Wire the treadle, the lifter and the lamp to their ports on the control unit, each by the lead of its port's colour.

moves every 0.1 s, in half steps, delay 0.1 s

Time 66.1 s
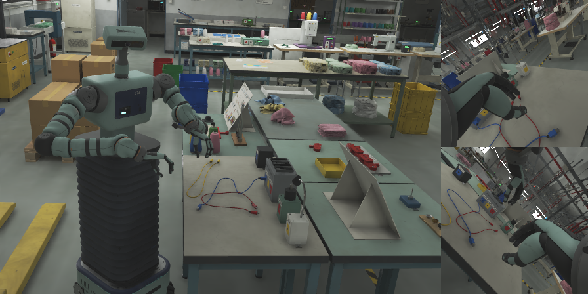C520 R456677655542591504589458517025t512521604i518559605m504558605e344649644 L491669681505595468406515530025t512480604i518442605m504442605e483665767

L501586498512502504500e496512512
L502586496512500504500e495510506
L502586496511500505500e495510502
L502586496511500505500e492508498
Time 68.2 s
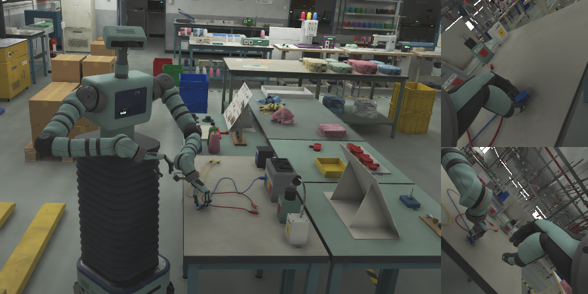C520 R455677655542591504589458517025t512521604i518559605m504558605e344649644 L492724678497599489405501533012t513472604i518448604m504446604e476672765

L498492504m500505500
L498472504t502491497i500509497m500502500
L503446517495494504500t502490497m500502500
L512426542489486512500t501494498i500506498m500501500e527506543
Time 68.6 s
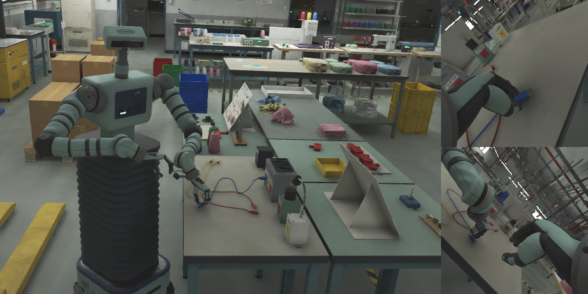C520 R455677655542591504589458517025t512521604i518559605m504558605e344649644 L491721678496599488405500532008t512470603i518449605m504449604e476672766

L524426571485478521500t501492498i500507498e533516568
L532444595478470529500t502491497i499508498m500502499e525528591
L537458609475466532500t502489496e516534605
L538462611476464535500i499509497m500503499e508530607
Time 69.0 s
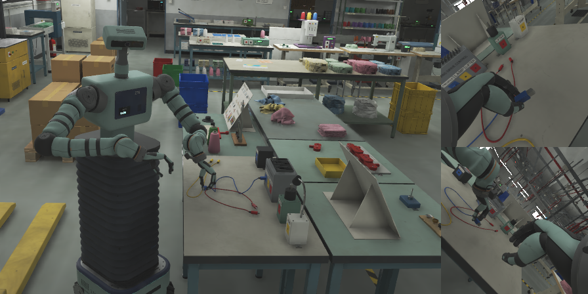C520 R455677655542590504589458517025t512521604i518559605m504558605e344649644 L497707694482594472402486515008t512470604i518449605m504449604e482676781

L536464610476464535500e501522604
L536464610476464533500e496516604
L536466610476464535500e491510605
L534466609474464534500
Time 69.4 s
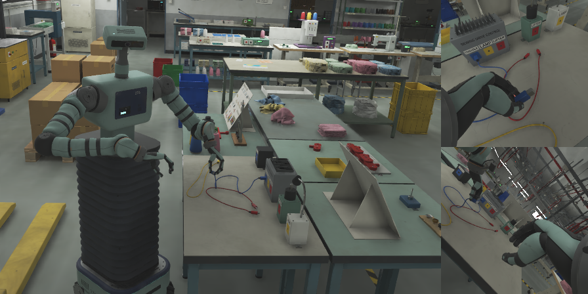C520 R455677655542590504589458517025t512521604i518559605m504558605e344649644 L504699718471580448408462494007t512470603i518450605m504450604e482681805

L533468611474464534500
L533474611476464535500
L534486609476464535500
L532502608474466534500e442504583
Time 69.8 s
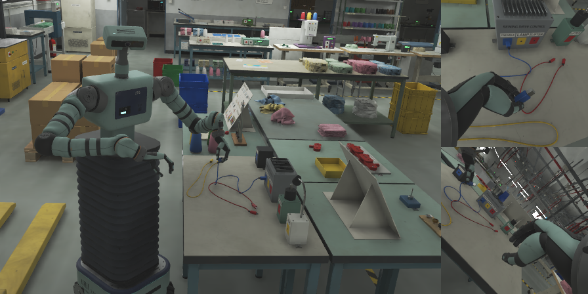C520 R456677655542591504589458517025t512521604i518559605m504558605e344649644 L511693741470559425425437480007t512470603i518450605m504450604e477681828

L530516608475466532500e433510569
L529524607476464533500e433508560
L530526605476464535500e437504549
L530526605475466532500e442500538
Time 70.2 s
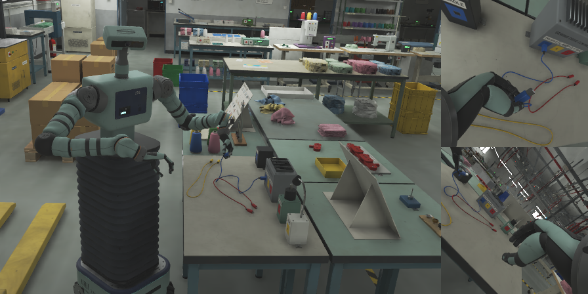C520 R456677655542591504589458517025t512521604i518559605m504558605e344649644 L519696764480536409450416478007t512470603i518450605m504450604e463682845

L528526604475466532500e450498533
L528528604476464533500e460498527
L529528602476464533500e471496521
L529528602476466533500e480494517
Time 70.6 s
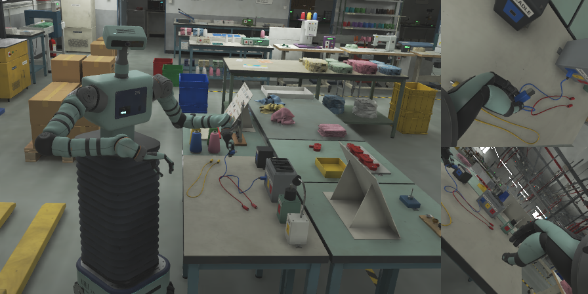C520 R456677655542591504589458517025t512521604i518559605m504558605e344649644 L526702788500514401478403486007t512470603i518450605m504450604e451682853

L535536590478470529500e497498505
L546554568483476520500e522504484
L551556542491484513500e539506473
L545540516
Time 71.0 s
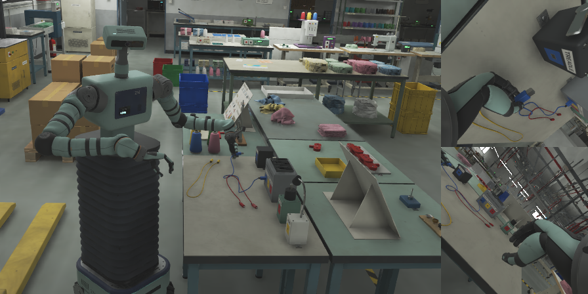C520 R456677655542591504589458517025t512521604i518559605m504558605e344649644 L536712806519500402499400500007t512470603i518450605m504450604e451682853

L532522503
hold
L501498498t502491497i500508497m500502499
L497496501t501493498i500506498m500501500
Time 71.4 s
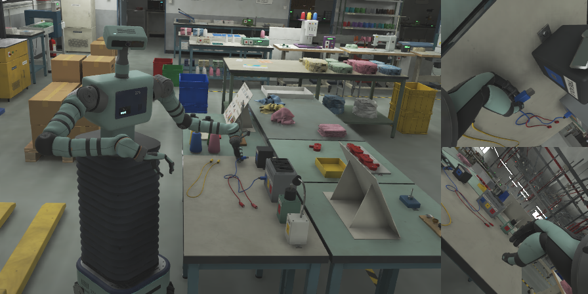C520 R456677655542591504589458517025t512521604i518559605m504558605e344649644 L541716807521500402500400500007t512470603i518450605m504450604e458682849

hold
L500496500
hold
hold
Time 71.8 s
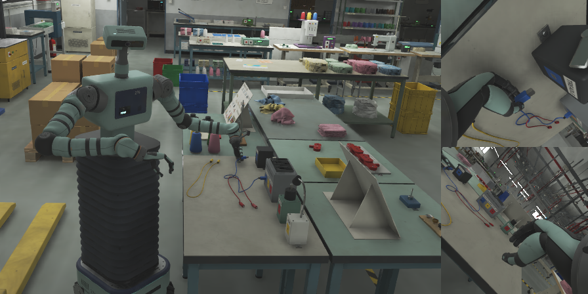C520 R456677655542591504589458517025t512521604i518559605m504558605e344649644 L542716807521500402500400500008t512470604i518450605m504449605e458682849

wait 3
L496496498
L495496497
hold
hold
